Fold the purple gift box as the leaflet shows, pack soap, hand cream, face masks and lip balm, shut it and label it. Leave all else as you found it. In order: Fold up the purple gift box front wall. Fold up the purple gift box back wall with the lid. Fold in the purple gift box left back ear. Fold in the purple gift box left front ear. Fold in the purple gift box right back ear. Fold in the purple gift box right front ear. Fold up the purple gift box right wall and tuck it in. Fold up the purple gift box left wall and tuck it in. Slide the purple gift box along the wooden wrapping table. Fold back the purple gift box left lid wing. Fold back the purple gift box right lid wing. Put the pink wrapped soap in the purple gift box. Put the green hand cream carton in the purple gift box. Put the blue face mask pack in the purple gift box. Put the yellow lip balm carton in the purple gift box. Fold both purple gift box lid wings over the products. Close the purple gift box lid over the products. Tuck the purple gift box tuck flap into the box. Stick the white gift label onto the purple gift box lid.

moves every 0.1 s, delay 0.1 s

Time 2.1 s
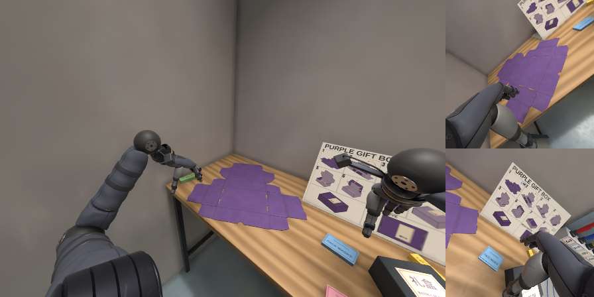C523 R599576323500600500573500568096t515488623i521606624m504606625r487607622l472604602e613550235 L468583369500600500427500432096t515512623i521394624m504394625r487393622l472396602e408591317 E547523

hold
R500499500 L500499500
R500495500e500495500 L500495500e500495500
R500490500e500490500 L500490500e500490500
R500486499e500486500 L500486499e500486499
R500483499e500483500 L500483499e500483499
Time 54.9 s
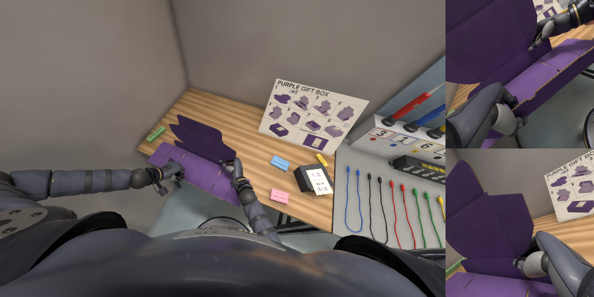C559 R501661335425542551546479586000t517542624i521554626m503552625r489548621l474547608e552626218 L452672317516599498442508419000t514469624i520454624m505457621r488453622l472451609e375574273 E505559

Lt500502499i500494501m500495500r500495500l500495500
Rt495534480m501492496r500490493 Lt501505499i501481502m500486502r500487500l499483501
Lt502508500i500479502m499482504r500484500l499485500
Rr501492495 Li500483500m499484504l500491500
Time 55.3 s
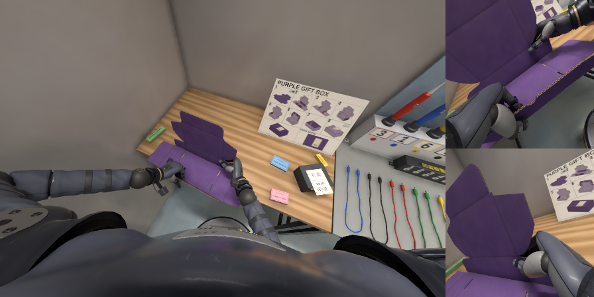C559 R501661334424541551547480586000t517542624i521555627m503551625r489547620l473547608e552626218 L452672317516599498442508419011t513475623i520450626m505450621r488446622l472444610e375574273 E505559

Lt501503501r500492500l501494499
L499499500t500500501m500495501
Rr500493495 L498483500t500502501i501495500m500494501r500495500l501493500
L498461501t500501500i501497500m500496500r500497500l500496500
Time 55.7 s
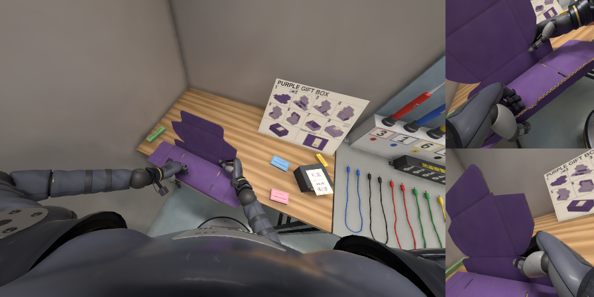C559 R501661334424541551547480586000t517542624i521555627m503551625r490547620l473547608e552626217 L452672317516599498442508419033t515481624i520433626m504434625r488432622l472431609e374574273 E505559

L496452506500499497500t500507500i500492500m500492500r500492500l500492500
L492454512499498493500t500502500i500498500m500497500r500498500l500497500
L484466524498497485500t500509499i500491500m500491500r500491500l500491500
L475479538497495476500t500501500i500497500m500497500r500498500l500497500
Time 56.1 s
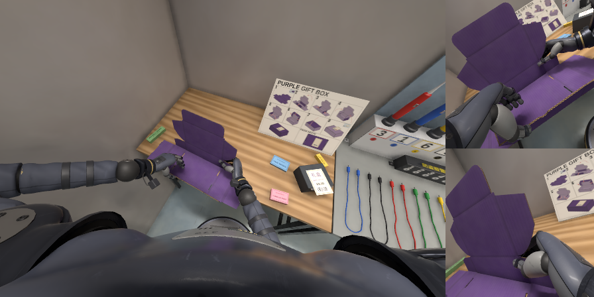C559 R501661334424541551547480586000t517543623i521555627m503551625r490547619l473547608e552626217 L450653320521598499444511418045t515487625i521426626m504426625r488426622l472424609e370561270 E505559

L469490545497495475500t500507500i500490500m500491500r500490500l501494500
Ri497468483r499494496 L467497546498496481500t500502500l501495500
L468504543499498489500t500501500l500495500
L469511541t500498500m500498500l500497500
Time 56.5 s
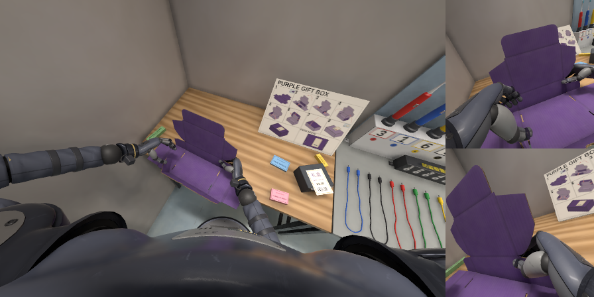C559 R501661334424542551547480586000t517543623i521555627m503551625r489546619l473547608e552626217 L439647338552586498456524414060t515492625i521417626m504418625r488417622l473416610e370559271 E505559

Rr502493496 L478510529
L490505511
hold
Ri497468482r501495496
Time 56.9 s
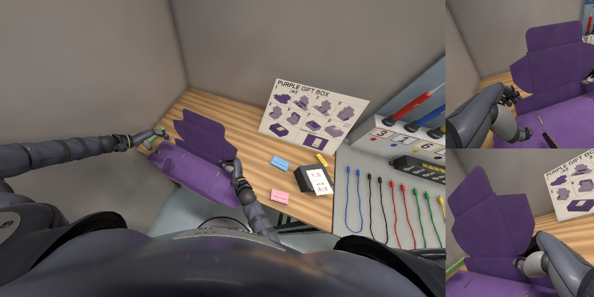C559 R501661334424542551547480586000t517543623i521555627m503550625r489546618l473547608e552626217 L430650350555584497457526413060t515491625i521416626m504416625r488415622l473413610e373562278 E505559

hold
hold
Rr500496497
hold
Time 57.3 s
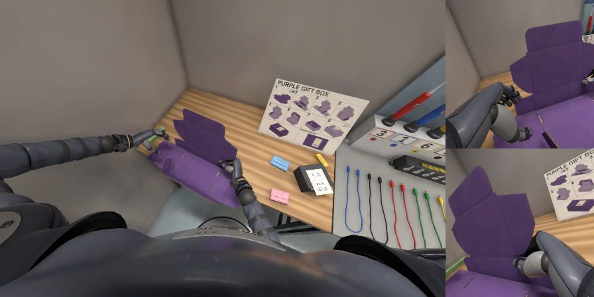C559 R501661334424542551547480586000t517543623i521555627m503550625r490546618l473547608e552626217 L430650350555584498457526413060t515491625i521416626m504416625r488415622l473413610e373562278 E505559

L499503506
L494513523500502499500
L493524538500504499500
L502531541
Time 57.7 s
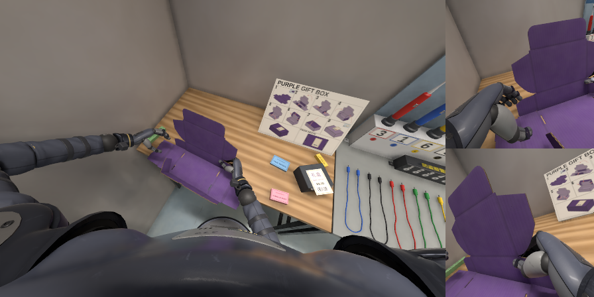C559 R501661335424542551547480586000t517543623i521555627m503550625r489546618l473547608e552626218 L428652354555583497456526414060t515491625i521416626m504416625r488415622l473413610e376565283 E505559

L512530531
Rt494534480i497467482r500497498 L523523510
L525516491
L510507479
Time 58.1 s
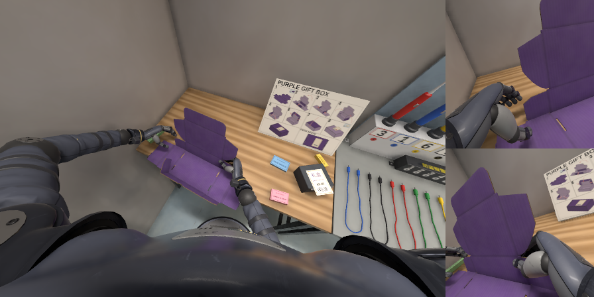C559 R501662334424542550547481586000t517543623i521556627m503550625r489546617l473547608e551626217 L433664366555583495454526415060t515490625i521416626m504416625r488415622l473413610e388576294 E505559

L495501472
L493497468
L500496467500501500500
L511496468i500501500
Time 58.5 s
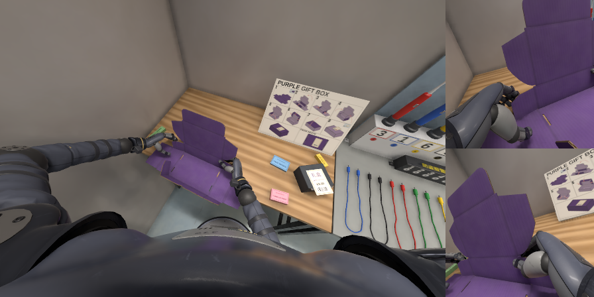C559 R501662334424542550547481586000t517543623i521555627m503550625r489547618l473547608e552626217 L435666355555583496454526415060t515490625i521415626m504416625r488415622l473413610e382575287 E505559

R503505500 L520497472
L528499480i500502500
L534501488i501503500
L539503496
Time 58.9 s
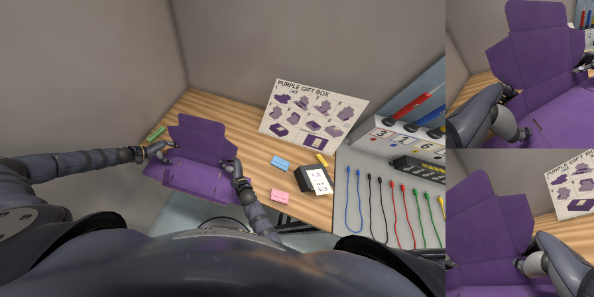C559 R501662334424542550546481587000t517542623i521555627m503550625r489548618l473547608e554626218 L441665344555584496455526415061t515491625i519414625m504416625r488415622l473413610e377574280 E505559

Rt504538476i498472486m502490494r499502501 L541503500i505504500
L532502499i507504500
L517500495i509504500
R489505503 L492498491
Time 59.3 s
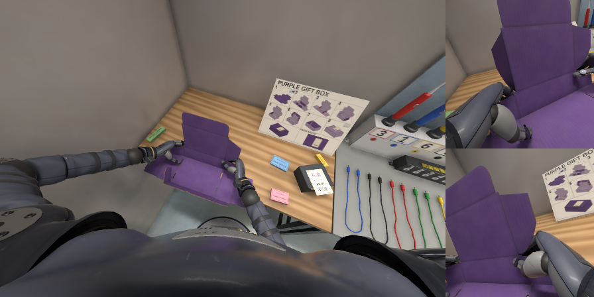C559 R504662333424542550546481587000t519544623i521556627m505551625r488549619l473547608e555626217 L451665344555583497457525413060t515490625i515415624m503416625r488415622l473413610e380577281 E505559

L473496493i508503501
L465497505
L466492514i503501501
R500503502 L475475507501503503500i502501501
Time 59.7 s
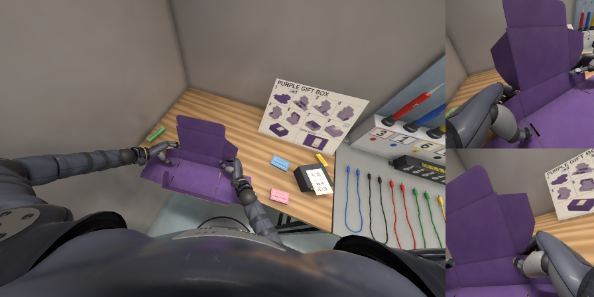C559 R501662334424542549545481587000t520544623i521556627m505552625r488550619l473547608e554626218 L441664343556583496455526415059t515490625i524418625m504416625r488415622l473413610e378574280 E505559

L485464498503506506500t500499500i498502500r500504500l500504500
L491468494507514512500t500495500i496503500m500502500r500506500
L494478494511521517500t501492499i496504499r500503500l500502499
L498486496517525520500t500500499i498500500m500501500l500498499
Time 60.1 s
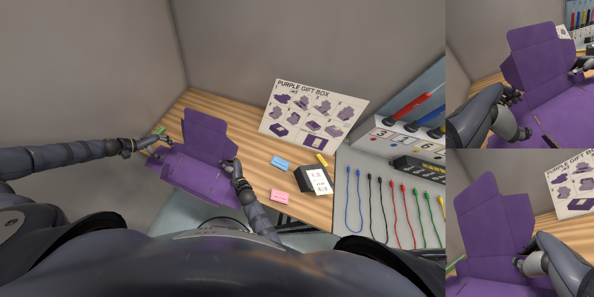C559 R501663334424543549546481587000t521545623i520556627m505550625r488550619l473547608e553626218 L433652344546589495443525422056t515489625i523419626m504416625r488418622l473417610e373562278 E505559

L503492496521527519500t500501500m500502500l500499500
L506496496521525515500i500498500
L508499496522523512500t500499501i500501500m500501500r500502500l500503500
L510502496523523510500t500493500i500504500m500501500
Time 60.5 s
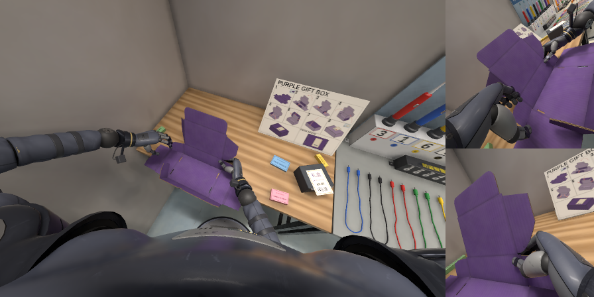C559 R501663334424543550546481587000t521545623i520556627m505550625r488550619l473547608e552626217 L432648342521597510412523458053t515487624i521420626m504419625r488419622l473416609e371556277 E505559

L511505496524524509500t500496500m500505500r500504500l500503500
L512505497526524509500t500490498i500505499m500504499l500503500
Rt499536477 L512505497526524509500t500501500i500501500m500501500r500501500l500501500
L511505496526525509500t500501500m500501500r500501500l500501500
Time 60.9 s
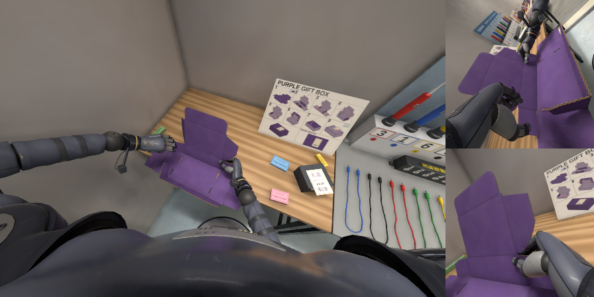C559 R501663334424543550546481587000t521545623i520556627m505550625r488550619l473547608e552626217 L437650342515591539401516500043t515481624i521424625m504422625r488423622l473420609e371559275 E505559

L510505497523522508500
L506503499513512504500
L502501500504504501500
hold
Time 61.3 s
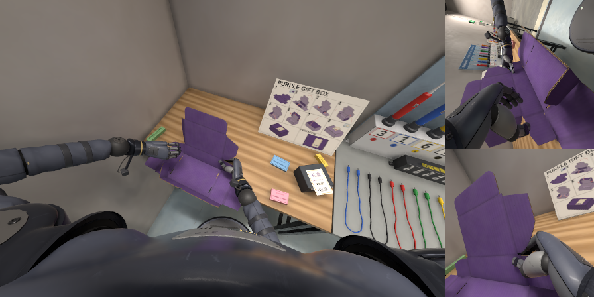C559 R501663334424543550546481587000t521545623i520556627m505550625r488550619l473547608e552626218 L441651342521577561405501532044t515482624i521424626m504423625r488423622l473421609e372562274 E505559

hold
R502500504 L497496501493485495500
R504501509 L494493502486471489500
R505501511t498536477m500492495 L493492502484466487500
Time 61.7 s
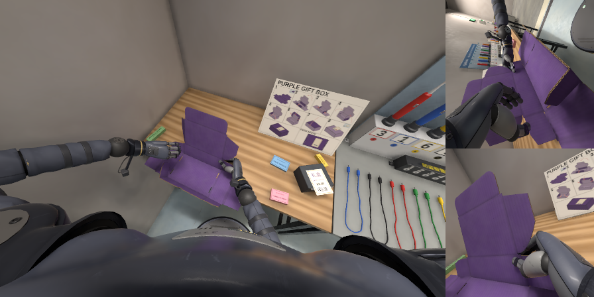C559 R501663335424543550546481587000t521544623i520556627m505550625r488550619l473547608e552626218 L441650342518578560403505524044t515482624i521424626m504423625r488423622l473421609e371562273 E505559

R505500510 L493491503485466487500t500497500i500503500m500503500r500503500l500503500
R505500510 L493491504485466487500t500493499i500504499m500502499
R504501511 L492492504484466487500t500498500i500502500m500503500
R504501511 L493492503484467487500t500493499i500505499m500502500
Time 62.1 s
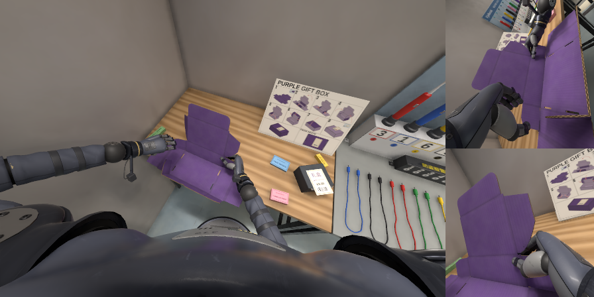C559 R503663339424543550546482587000t521544623i520556627m506550624r488550619l473547608e555627222 L437647343507589545408523469039t515479624i521426625m504425625r488426622l473423609e369561268 E505559

R504500509 L492492503485467487500t500502501i500500501m500501501
R503500506 L492491504485466487500i500499500
L493492504486469488500
L496495502491481493500
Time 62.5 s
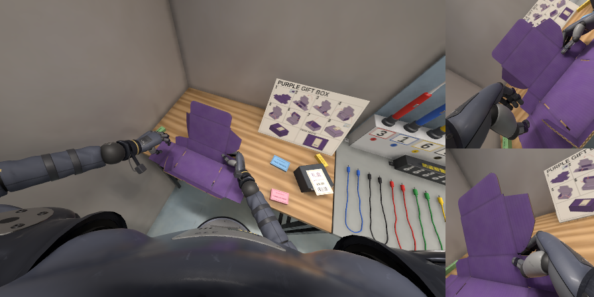C559 R505663343424543549546482587000t521544623i520556627m506549624r488550619l473547608e556628226 L433644343508596526442526422036t515478624i521428626m504427626r488426622l473424609e368561263 E505559

Rt496536477i498470485m499493496 L498499501
hold
hold
hold
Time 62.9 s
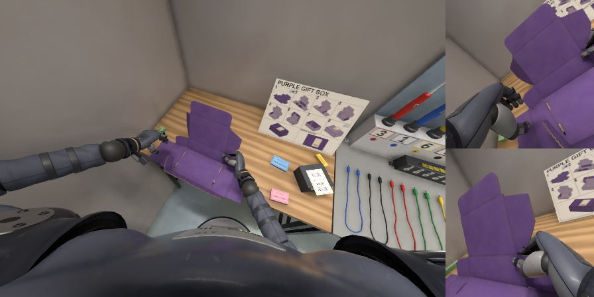C559 R505663343424543550546482587000t521544623i521556627m504549624r488550619l473547608e556628226 L432643344510598520458522412038t515479625i521427625m504427626r488426622l473424609e368561263 E505559

hold
Le500504497
Le500507494
Le501510493
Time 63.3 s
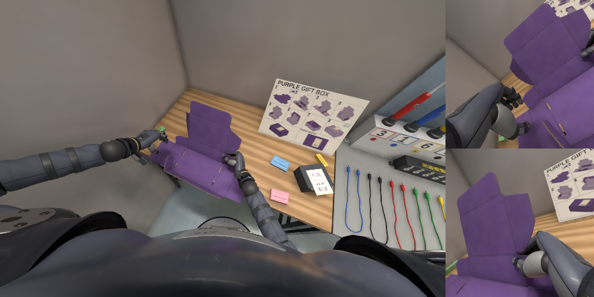C559 R505663343424543550546482587000t521544623i521556627m504549624r488550619l473547608e556628226 L432642344510598520458522412038t515479625i521427625m504427626r488426622l473424609e368562263 E505559

Le501510492
Le501511492
Le502513491
Rt495536477 L501500500e502514490
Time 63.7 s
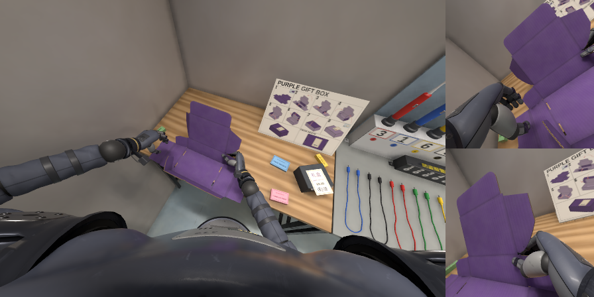C559 R505663343424543550546482587000t521544623i521556627m504549624r488550619l473547608e556628226 L432643344510598520458522412038t515479625i521427625m504427626r488426622l473424609e368566259 E505559

Le503515489
Le504517488
Le506520487
Le507522486
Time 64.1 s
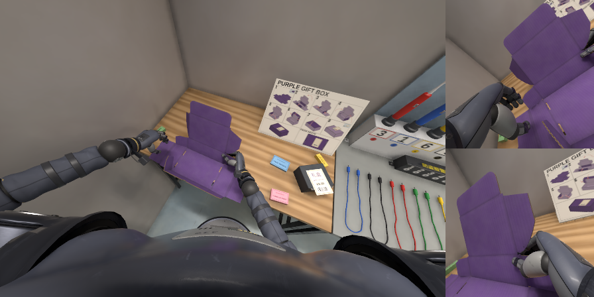C559 R505663343424543550546482587000t521544623i521556627m504549624r488550619l473547608e556628226 L432643344510598520458522412038t515479625i521427625m504427626r488426622l473424609e370573255 E505559

Le509524485
Rt494536477m501494497 Le512528484
Le516531483
L501500500e520533483
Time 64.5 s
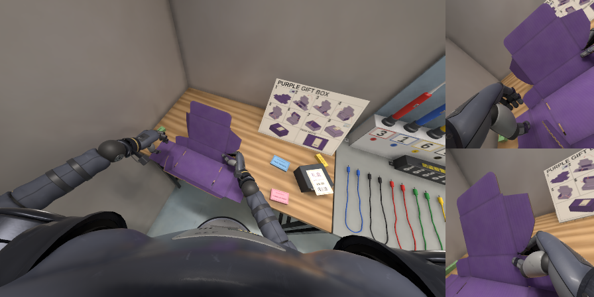C559 R505663343424543550546482587000t521544623i521556627m504549624r488550619l473547608e556628226 L432642344510598520458522412038t515479625i521427625m504427626r488426622l473424609e374584248 E505559

Le524535483
Le528537484
Le532537486
Le531531490
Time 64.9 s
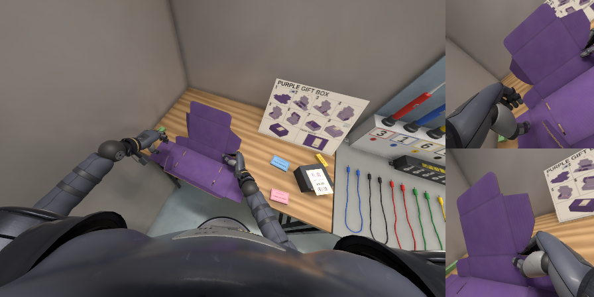C559 R505663343424543550546482587000t521544623i521556627m505549624r488550619l473547608e556628226 L432643344510598520458522412038t515479625i521427625m504427626r488426622l473424609e384599241 E505559

hold
Rt493536477m500495497
hold
hold
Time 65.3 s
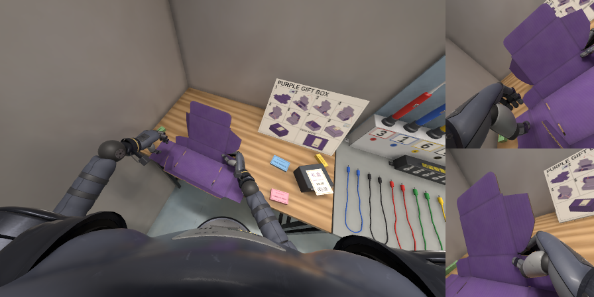C559 R504663343424543550546482587000t521544623i521556627m505549624r488550619l473547608e556628226 L432643343510598520458522412038t515479625i521427625m504427626r488426622l473424609e392607238 E505559

L501507522488495493500e506507533
L502514543475491486500e513510566
R501501502 L504516552470490484500e519505579
L503516549470490485500e524498575
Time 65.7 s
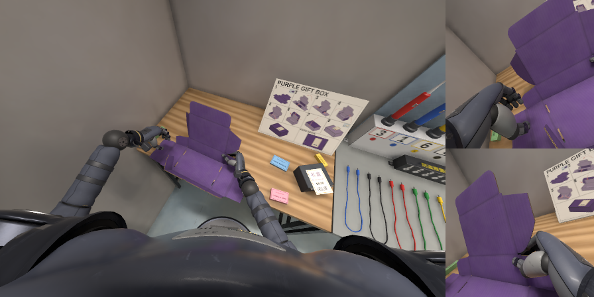C559 R505663343424543550546481587000t521545623i521557627m505550624r488550619l473547608e556628227 L433646352519598503466509407038t515480625i521427625m504427626r488426622l473424609e395609253 E505559

R500501500 L502512542475491487500
Rt492536476 L502510535479492488500
L503512530481493490500t500497500i500503500m500503500r500503500l500503500
L506516519486495493500t500493499m500502499
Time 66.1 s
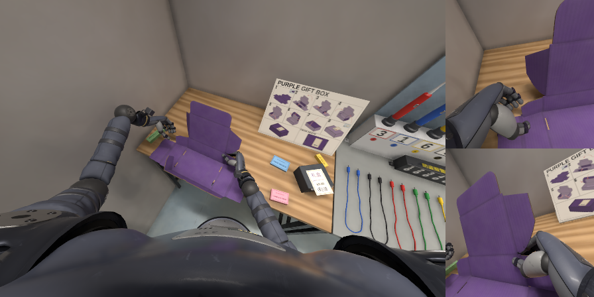C559 R505663343424543550547482587000t521545623i521557627m505550624r488550619l473547608e556628226 L435652369542585469477477406038t515480625i521427625m504427626r488426622l473424609e405607283 E505559

L509519507492497496500t500498500m500502500
L510520497t500493499i500503500m500503500
L511519491500499500500t500502500i500501500m500501500
L512519489
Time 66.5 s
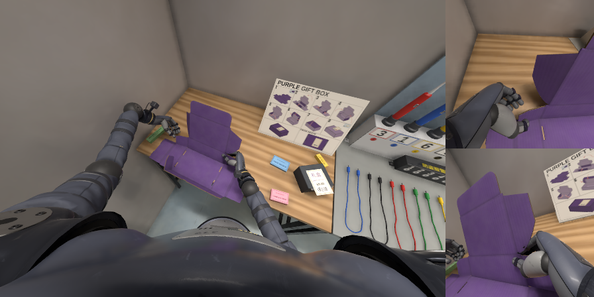C559 R505663343424543550547482587000t520545623i521557627m505550624r488550619l473547608e556628226 L439659373550576459479465409030t515475624i521430625m504430625r488429622l473427609e413604293 E505559

L511518491t500497500i500504500m500505500r500506500l500505500
L507511495t500496500m500505500
Li500504500m500505500r500506500l500505500
Lt500497500i500504500m500505500r500506500l500505500
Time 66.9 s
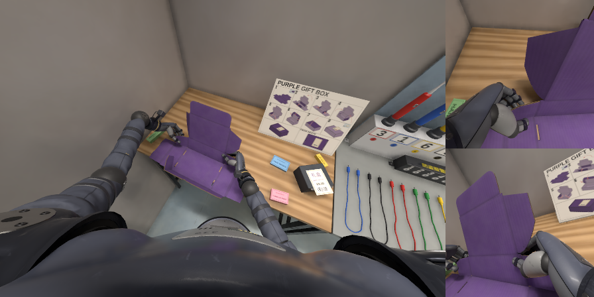C559 R505663343424543550546482587000t520545623i521557627m505550624r488550619l473547608e556628226 L444666369550576459479465409023t515472624i521434625m504434625r488434622l473430609e415608289 E505559

Lt500497500i500504500m500505500r500506500l500505500
Lt500497500i500504500m500505500r500506500l500505500
Lt500497500i500505500m500505500r500506499l500505500
Lt500496500i500505500m500505500r500506499l500505500
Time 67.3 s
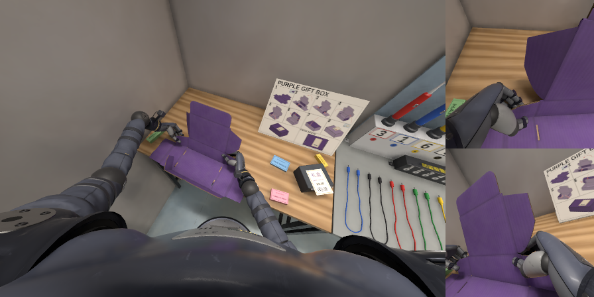C559 R505663343424543550547482587000t520545623i521557627m505550624r488550619l473547608e556628226 L444666369550576459479465409015t515469624i521438625m504440625r488441622l473436609e415608289 E505559

Lt500496500i500505500m500505500r500506500l500505500
Lt500496500i500505500m500505500r500505500l500505500
Lt500496500i500505500m500505500l500505500
Lt500496500i500505500l500505500
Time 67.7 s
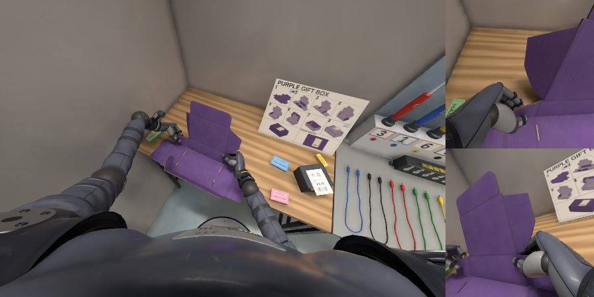C559 R505663343424543550547482587000t520545623i521557627m505550624r488550619l473547608e556628226 L444666369550576459479465409005t515465624i521444625m504446626r488447622l472443609e415608289 E505559

Lt500496500m500501500l500503500
Lt500493498i500503499m500502499r500504500l500505500
Lt501483493i499508496m500505497
Lt503474488i499514493m500508495r501504498
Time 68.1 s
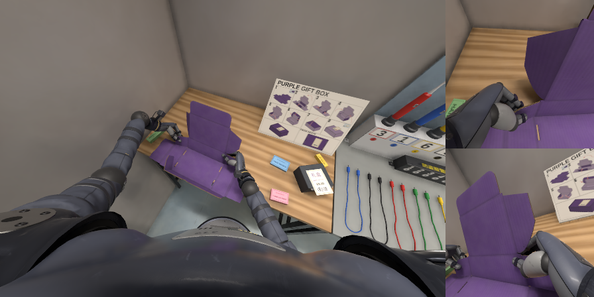C559 R505663343424543550547482587000t520545623i521557627m505550624r488550619l473547608e556628226 L444666369550576459479465409000t515463625i521447626m504448626r488449622l472448610e415608289 E505559

Lt503474487r501505497
L500499499500497501500t503473488i499514494m501508496
L499497492502486503500r500504498
L499496485504476505500
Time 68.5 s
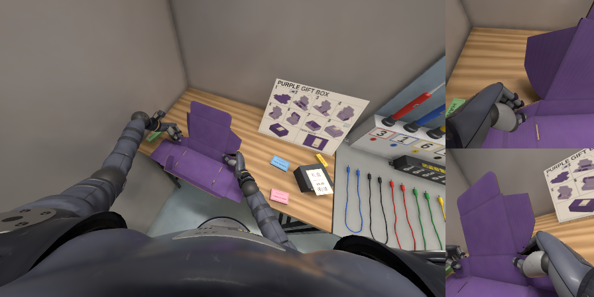C559 R505663343424543550547482587000t520545622i521557627m505550624r488550619l473547608e556628226 L444666369550577460481465408000t516461624i523449625m503449625r488450622l472451609e414608288 E505559

Rt492536477i497469484m500495498 L501494480504472506500i496515493
L505494481505471506500
L509495483506471506500
R500502501 L514497484506471506500
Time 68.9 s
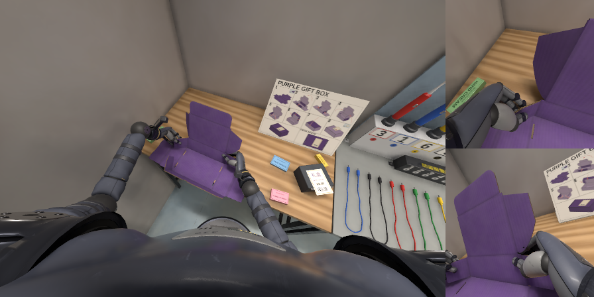C559 R505663343424543550547481587000t520545623i521557627m504550625r488550619l473547608e557628226 L444664363553584487522472407000t518462624i528450625m504450625r487452621l472451609e410616268 E505559

L516498485506471506500t499472487i491516492m501506497
L517498486506472506500
R498502501 L517500487507472507500i493518491m500505498e545516476
L518501490507472507500e535510486
